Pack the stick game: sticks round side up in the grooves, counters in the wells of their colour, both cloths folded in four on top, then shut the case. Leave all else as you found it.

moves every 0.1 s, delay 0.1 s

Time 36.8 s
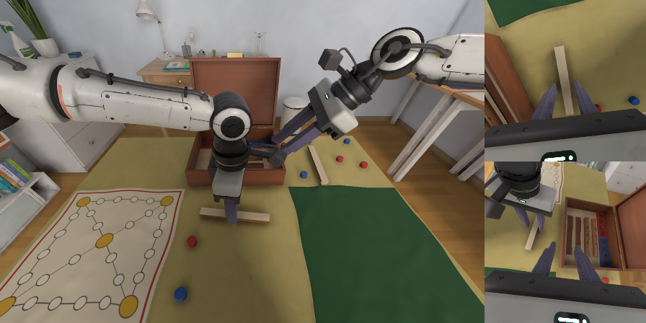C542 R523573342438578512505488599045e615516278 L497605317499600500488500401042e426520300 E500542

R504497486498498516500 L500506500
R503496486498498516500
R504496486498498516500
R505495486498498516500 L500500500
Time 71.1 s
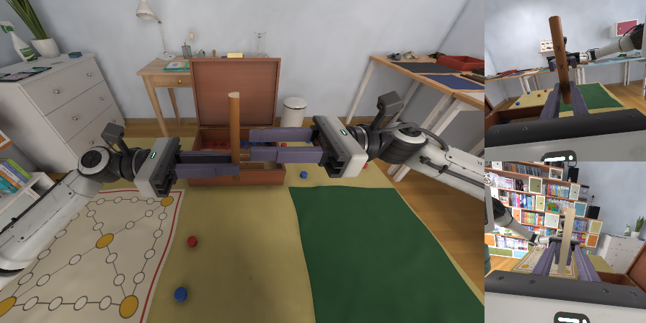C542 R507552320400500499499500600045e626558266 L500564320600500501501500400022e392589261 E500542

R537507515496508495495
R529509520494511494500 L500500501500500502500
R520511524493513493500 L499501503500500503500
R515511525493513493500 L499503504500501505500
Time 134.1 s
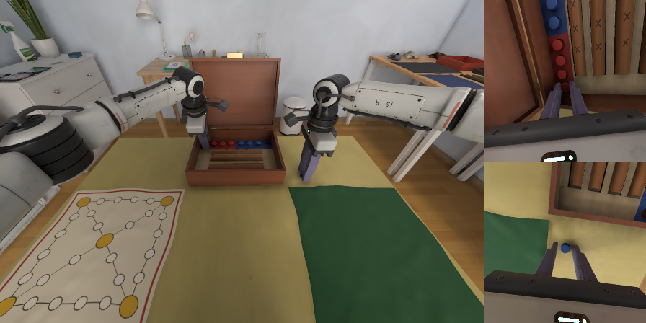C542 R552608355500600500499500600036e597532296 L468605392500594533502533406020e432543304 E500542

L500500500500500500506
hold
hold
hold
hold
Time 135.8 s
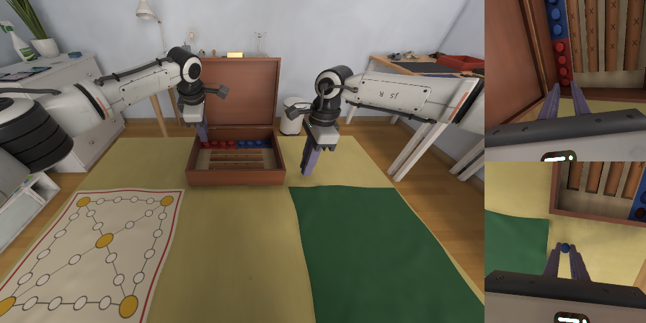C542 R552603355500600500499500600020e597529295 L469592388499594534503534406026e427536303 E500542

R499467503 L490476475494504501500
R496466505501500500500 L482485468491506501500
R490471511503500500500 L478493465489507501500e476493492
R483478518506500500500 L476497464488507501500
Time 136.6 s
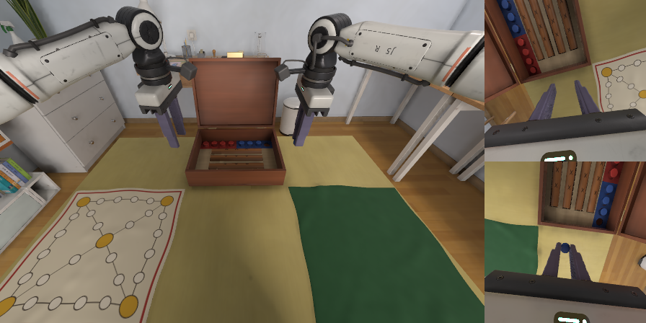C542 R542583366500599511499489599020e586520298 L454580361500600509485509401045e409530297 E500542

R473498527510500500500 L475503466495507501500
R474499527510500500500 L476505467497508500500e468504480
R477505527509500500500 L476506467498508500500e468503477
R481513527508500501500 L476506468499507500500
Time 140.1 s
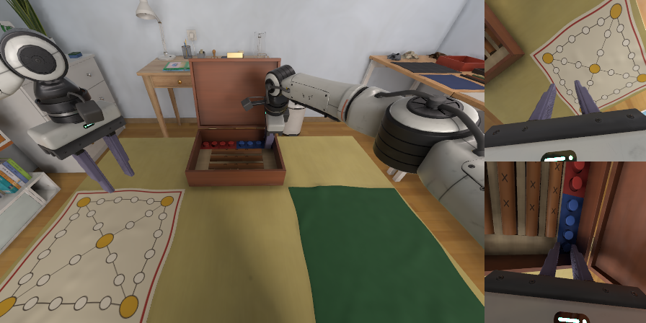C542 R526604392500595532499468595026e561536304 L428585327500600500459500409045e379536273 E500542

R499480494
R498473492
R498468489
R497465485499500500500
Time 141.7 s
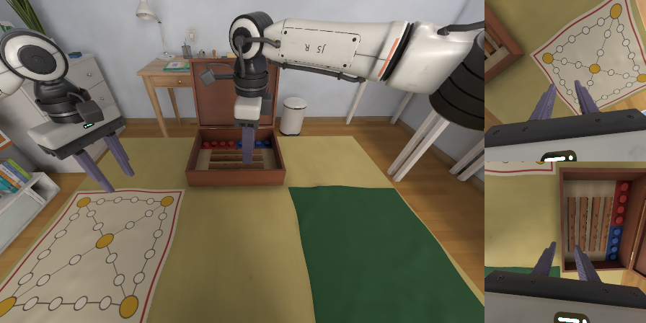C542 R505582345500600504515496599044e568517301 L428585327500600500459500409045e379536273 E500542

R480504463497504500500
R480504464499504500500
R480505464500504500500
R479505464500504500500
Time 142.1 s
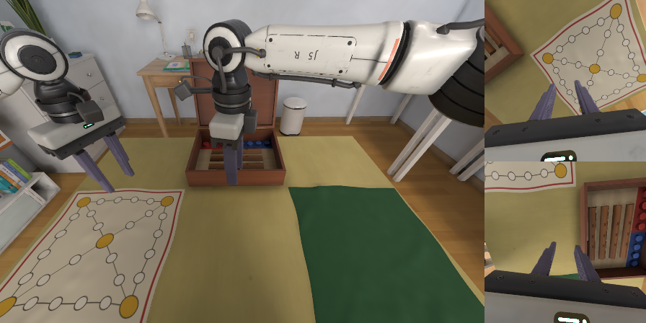C542 R496583329500600501521499598044e566516300 L428585327500600500459500409045e379536273 E500542

R480505465499504501500
R480504465499504501500
R480504465499503500500
R481505466500503500500e484493497
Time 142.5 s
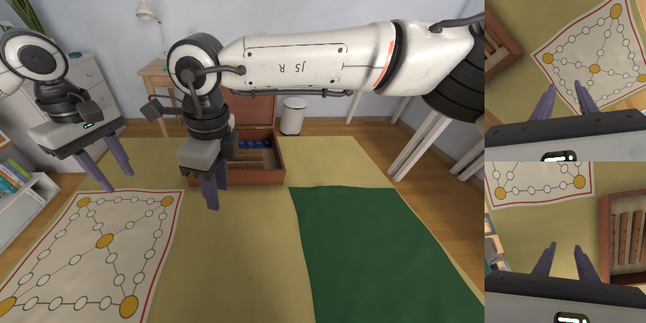C542 R487585313500600501527499596044e562515300 L428585327500600500459500409045e379536273 E500542

R482505469500504500500
R486504474
R488502480499502501500
R492502487
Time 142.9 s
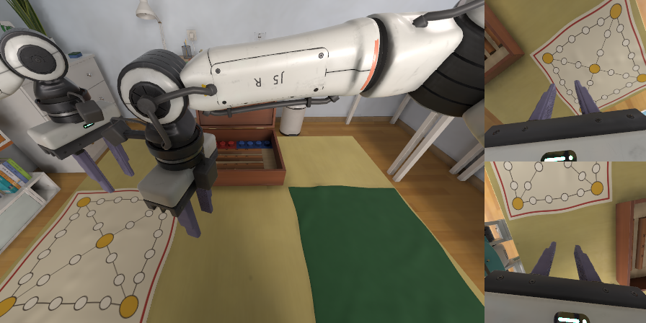C542 R480587300500600501531499595044e555512299 L428585327500600500459500409045e379536273 E500542

R495501491500501500500
hold
R499500499
hold
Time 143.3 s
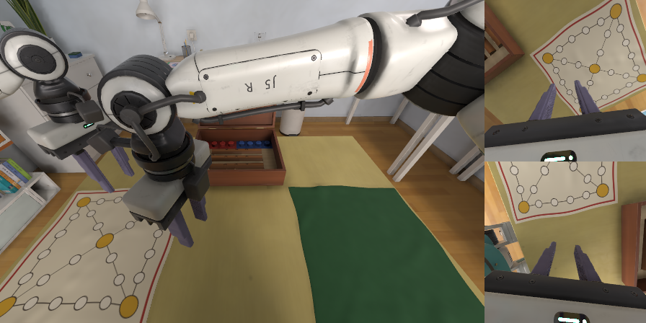C542 R478588297500600501533499594044e553512298 L428585327500600500459500409045e379536273 E500542

hold
B499500504
B496500516
B492500533
L499500498 B488499549
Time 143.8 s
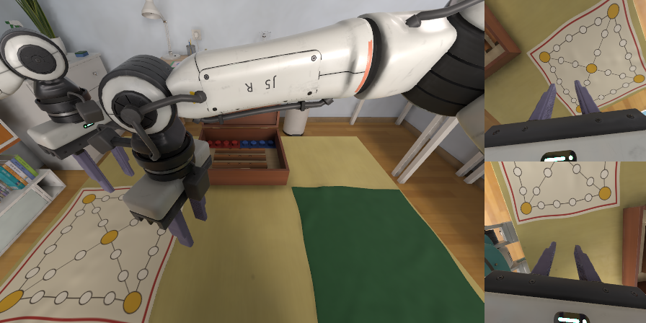C542 R478588297500600500533500594044e554512298 L428585327500600500459500409045e379536274 E500542

R499500499 B485499560
L499499499 B483499565
B483499565
L500500500 B485499560
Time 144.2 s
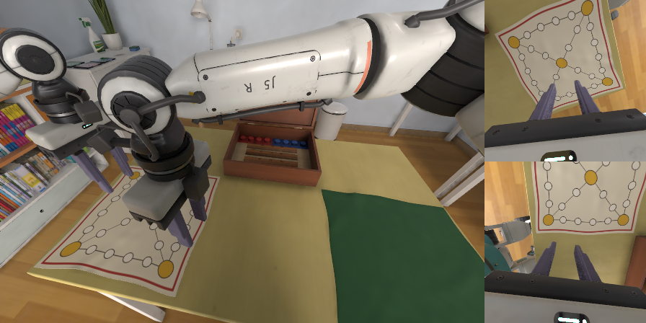C542 R478588297500600500533500594044e555512298 L428585326500600500459500409045e380536276 E500542

B488500550
B492500535
B496500518
L502500501
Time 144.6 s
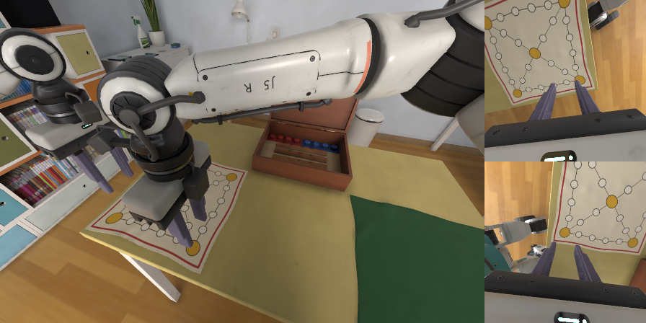C542 R478588297500600501533499594044e554512298 L428585326500600501459501409045e379536273 E500542

R501500501
hold
hold
R500500500500500500496 L500500500500500500495
R500501500 L499501499
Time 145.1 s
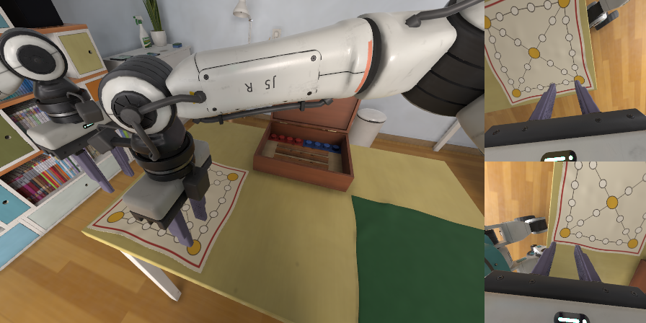C542 R478588297500600501533499594044e553512298 L428585326500600500459500409045e379536273 E500542

R500503500 L497503498
R499506499 L495505496500499500500
R498508498 L493508495
R498510497 L490510493500498500500
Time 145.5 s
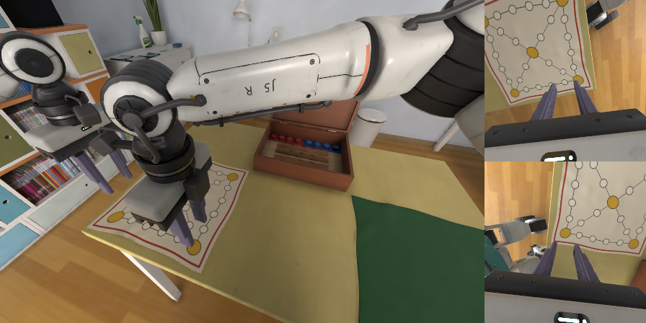C542 R478589297500600501533499594040e553512299 L427586326500600500460500409040e378536271 E500542

R498512497 L488512492500498500500
R498514497500501500500 L486514491500498500500
R498515497 L485515490500498500500
R498516498 L486515490500498500500
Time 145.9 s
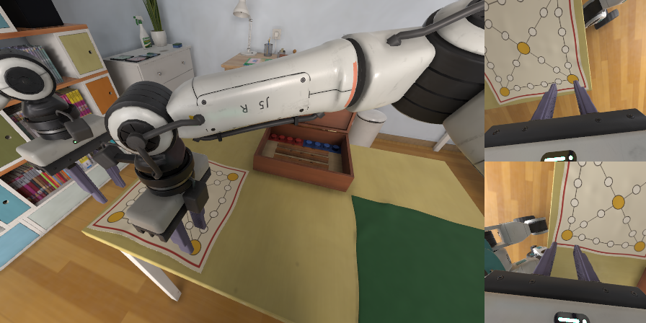C542 R477594296500600501533499594040e551514299 L422591322500600500462500407040e374538266 E500542

R498515498 L486515490500498500500
R499515498 L487516491500498500500
R499516499 L488517492499498500500
R499515499 L492519495
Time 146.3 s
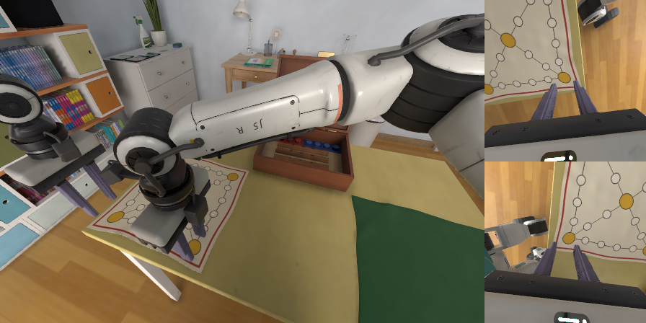C542 R477601295500600501534499594040e550518300 L416598318500600501465500406040e370540258 E500542

R500513500 L496519497
R501511500 L498516499
R500509500 L500513500
R500506500 L500509500
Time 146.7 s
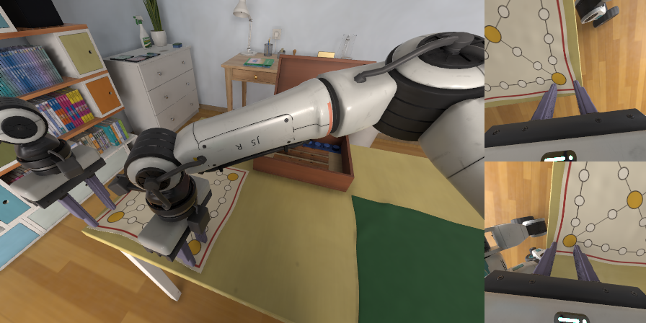C542 R477607295500600501534499594040e549521301 L413606316500600499466500406040e369542256 E500542

R500504501 L500506500
hold
hold
hold
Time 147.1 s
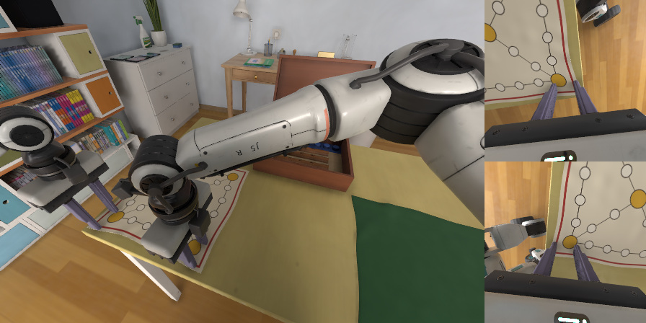C542 R476609295500600501534500594040e549522301 L413609316500600500466500406040e369543256 E500542

R500501500
R500502500 L500502500
R500502500 L500503500
R500502500 L500503500
R500503500 L500503500
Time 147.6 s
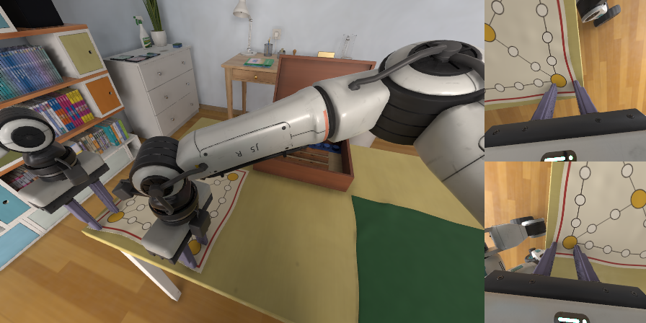C542 R476610295500600501534499594040e548522301 L413610316500600500466500406040e369543256 E500542

R500504500 L500504500
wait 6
R500503500500500500493 L500503500500500500493
hold
hold
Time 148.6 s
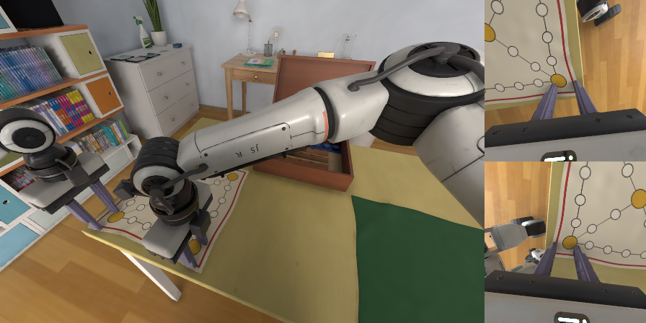C542 R476610295500600500534500594040e548522301 L413610317500600500466500406040e369543256 E500542

R500503500500500500504 L500504500500500500504
hold
L500503500
R500503500500500499495 L500503500500500500495
hold
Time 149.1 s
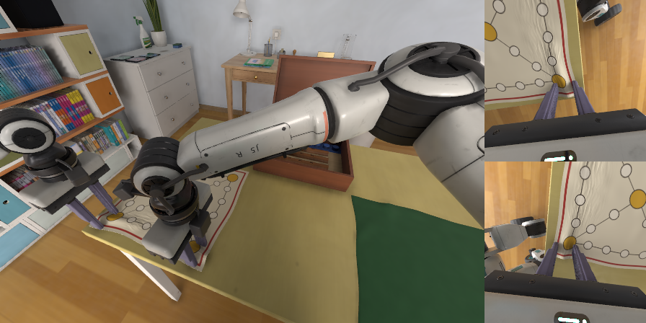C542 R476610295500600500534500594034e549522301 L413610317500600500466500406034e369543256 E500542

R500504500500500500500 L500504500500500499495
hold
R500503500
hold
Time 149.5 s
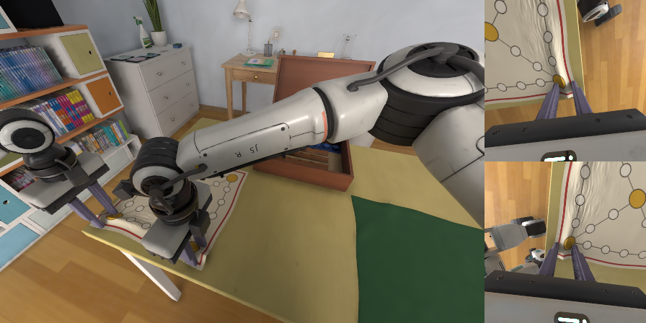C542 R476610295500600500534500594029e548522301 L413610317500600501466501406029e369543256 E500542

R501503500500500500494 L500503500499500500494
hold
L500504500500500500500
hold
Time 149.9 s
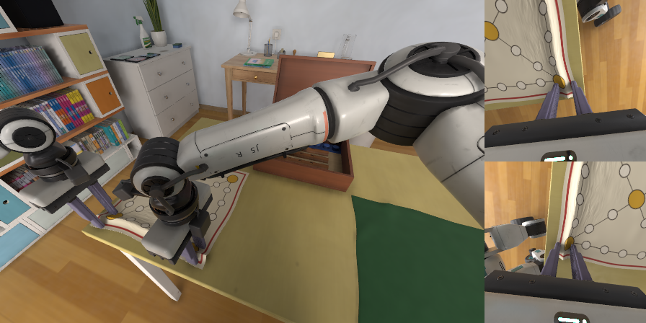C542 R476610295500600500534500594024e549522301 L413610317500600500466500406029e369543256 E500542

hold
hold
R500504500500500499495 L499504499500500500495
hold
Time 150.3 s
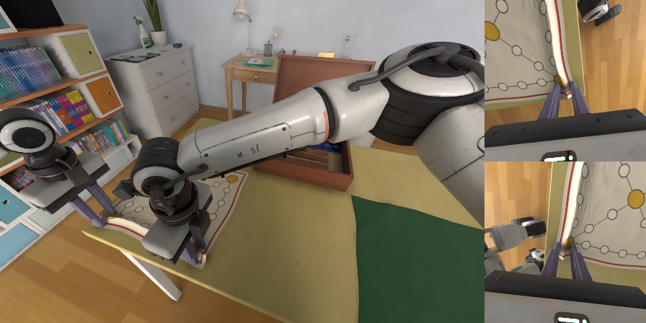C542 R476610295500600500534500594024e549522301 L413610317500600500466500406019e369543256 E500542

R501503500
L500504500499500500500
hold
hold
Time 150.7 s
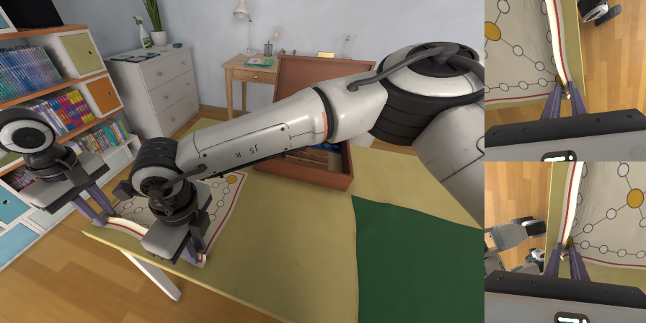C542 R476610295500600500534500594019e548522301 L413610317500600500466500406019e369543256 E500542

R501503501500500500495 L499504500500500500495
hold
hold
hold
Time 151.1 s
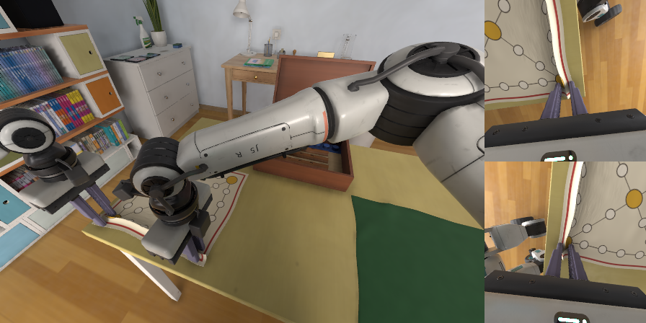C542 R476610295500600501534500594014e548522301 L413610317500600500466500406019e369543256 E500542

hold
hold
R500504500500500500493 L500503500500500500493
R500503500500500500493 L500503500500500500493
R501503500500500499493 L499504499499500500495
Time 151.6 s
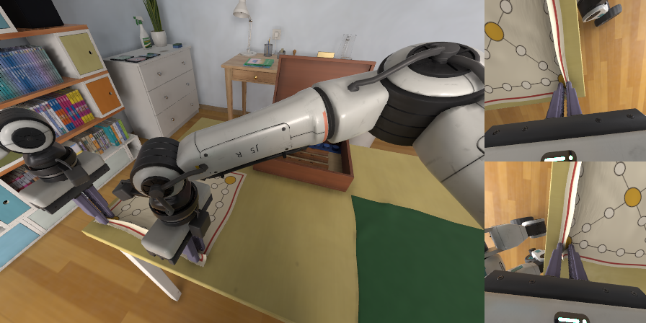C542 R476610295500600501534500594014e548522301 L413610317500600501466501406006e369543256 E500542

hold
hold
R500503501500500500495
hold
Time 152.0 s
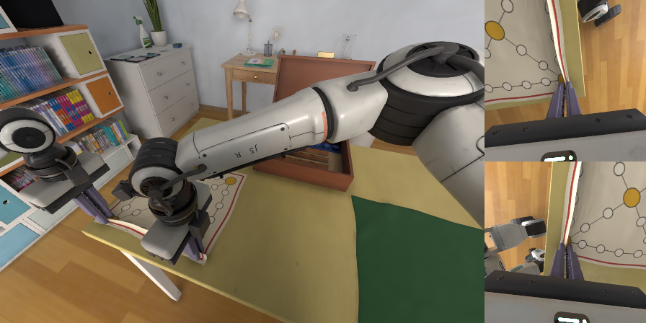C542 R476610295500600501534499594005e548522301 L413610317500600500466500406003e369543256 E500542

hold
R501504500
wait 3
R500503501
hold
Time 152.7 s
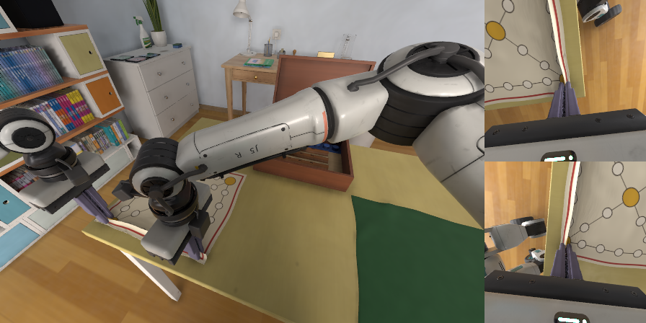C542 R476610295500600501534499594003e548522301 L413610317500600500466500406003e369544256 E500542

hold
R501502501 L500503500
R501500501 L500501501
R501496502 L500497502500500500500
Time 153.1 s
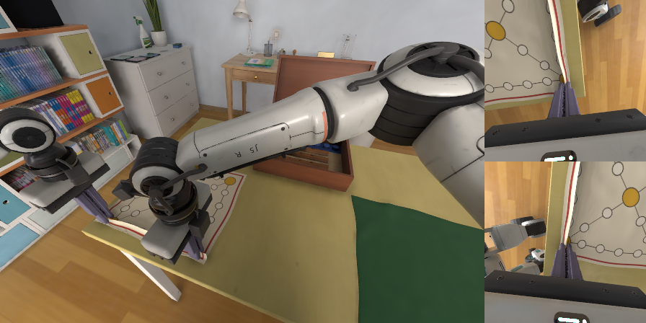C542 R476610295500600501534500594003e548522301 L414610317500600500466500406003e369543256 E500542

R501492503 L501492503
R502487505499501500500 L501487504
R502485506 L502485505
R502484506 L502484506
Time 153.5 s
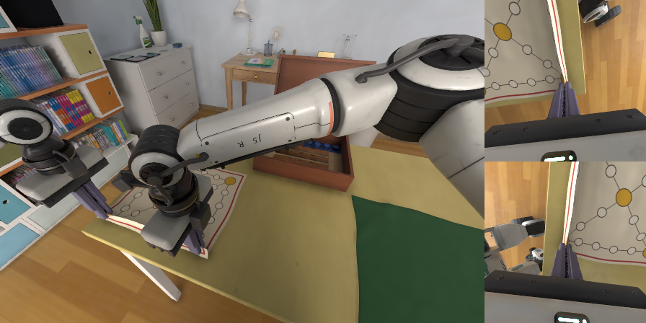C542 R477606297500600500534500594003e550521301 L414606318500600500466500406003e370543257 E500542

R503483507 L503483508
R504484509 L503484510
R504485511 L504485511
R504486513 L504486513
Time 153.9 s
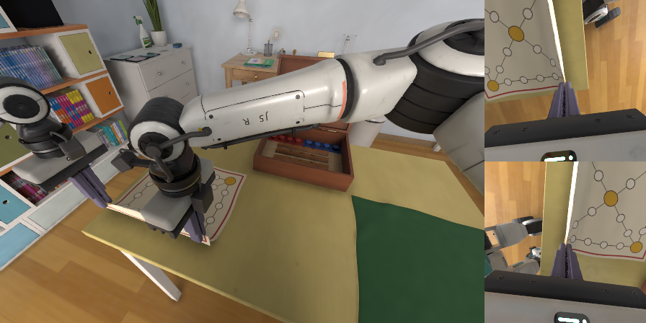C542 R478598300500600500534500594003e552518301 L415599322500600500466500406003e371541261 E500542

R505488514 L505488513
R506489514 L505489515
R506490515 L505490516
R506492516 L506492516
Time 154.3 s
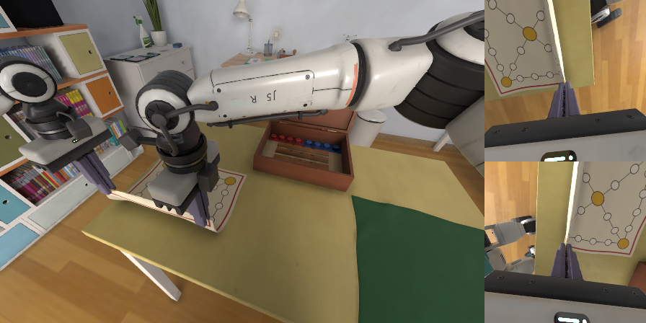C542 R481593306500600500534500594003e555516300 L418593328500600500466500406003e375540267 E500542

R506493517 L506494516
R506495518 L506495517
R506497518 L506496518
R507498518 L506498519
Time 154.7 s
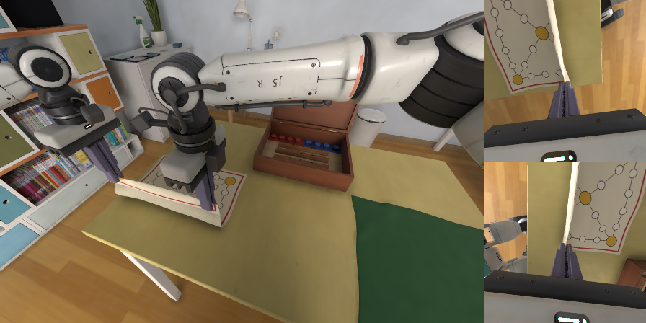C542 R483590314500600499534501594003e557516300 L420590335500600500466500406003e379539273 E500542

R507499518 L507499518e512495514
R507501518 L507500518
R507502518 L506501518
R506502518 L506503518
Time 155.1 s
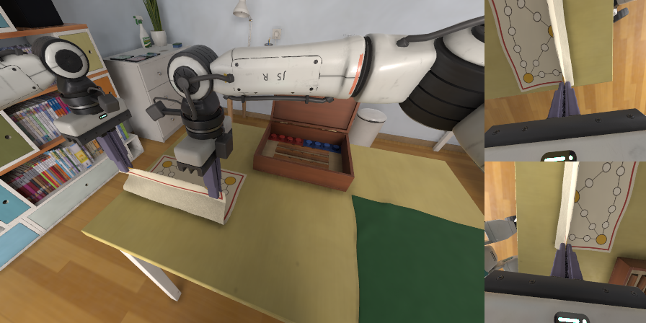C542 R486590322500600499534501594003e558517301 L423590343500600500466500406003e384537280 E500542

R506503518 L506504518
R506505518 L506505518
R507507517 L506507517
R506508516 L506508517
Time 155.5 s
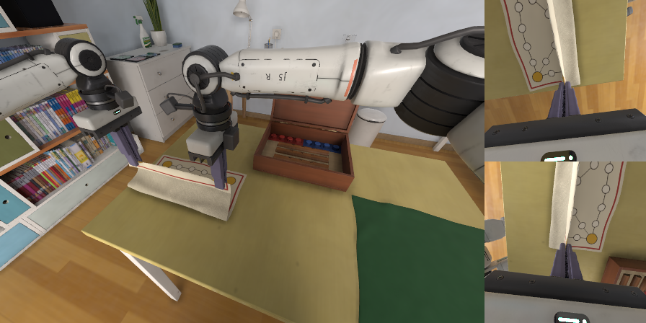C542 R489591330500600499534501594003e558519302 L426592351500600500466500406003e390538285 E500542

R506508517 L506508517
R506509516 L506509516
R506510515 L505510515
R505511514 L505511513
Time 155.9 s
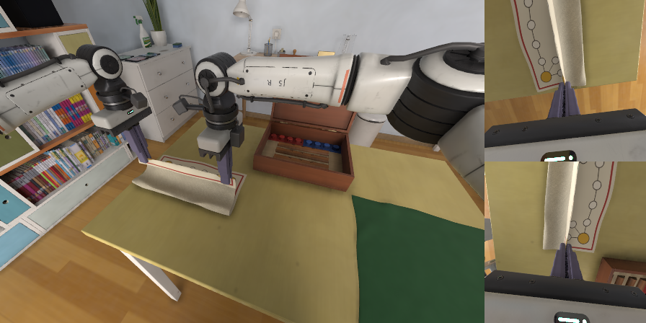C542 R492596338500600499534500594003e558523302 L429596359500600500466500406003e398539291 E500542

R504511512 L504511512
R503510510 L503510510
R503507508 L503507508
R502505505 L502505506
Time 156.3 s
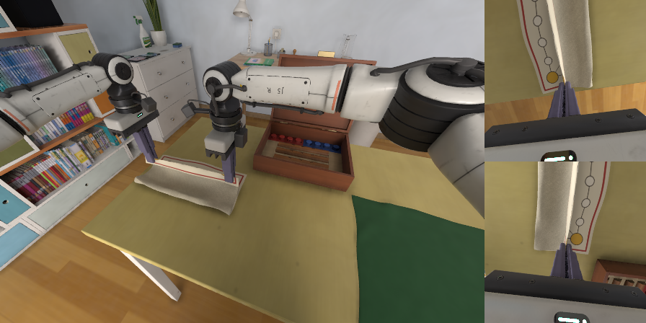C542 R493600342500600499534500594003e557526303 L430600363500600500466500406003e402541294 E500542

R501503503 L501503503
L500502501
hold
R500500500
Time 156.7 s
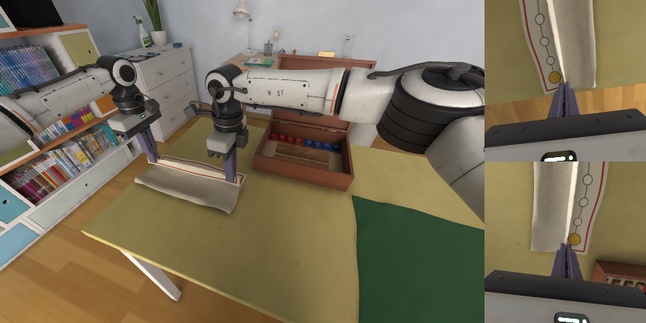C542 R494601343500600500534500594003e557527303 L431601364500600500466500406003e403541295 E500542

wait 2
R500501500 L500501501
R500502501 L500502501
R501504502 L501503502
R501505503 L501504502
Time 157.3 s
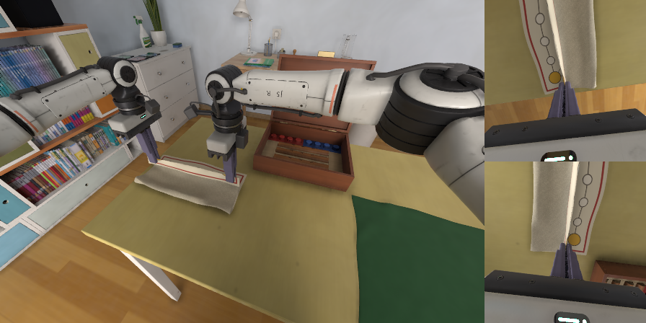C542 R494601343500600500534500594003e557527303 L431602365500600500466500406003e404541295 E500542

R501505503 L501504502
R501504503 L500504503
R501503502 L500503502
R500503502 L500502501
